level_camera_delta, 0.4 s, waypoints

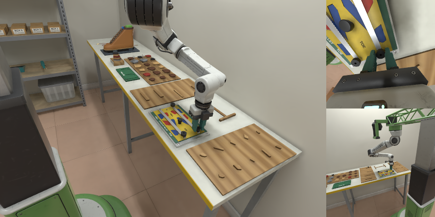R 190 555 659, 0 100 0, 95 0 31, 27. Base. Camera 1450, 3 57 82, 100 -5 0

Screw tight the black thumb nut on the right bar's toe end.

R500500500500500500473 B500500500
